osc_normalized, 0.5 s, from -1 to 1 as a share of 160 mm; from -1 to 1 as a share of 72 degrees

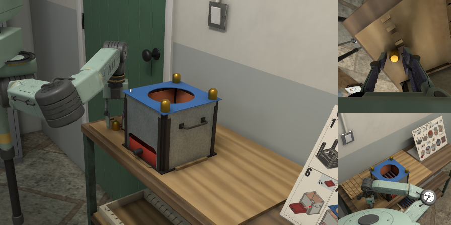R 529 66 41, 0 0 -100, 99 12 0, 41. Base. Camera 691 -1162 600, 1 92 -39, 100 0 4

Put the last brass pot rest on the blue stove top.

[0.000, 0.001, -0.006, 0.000, 0.000, 0.000, 0.98, 0.000, 0.000, 0.000]
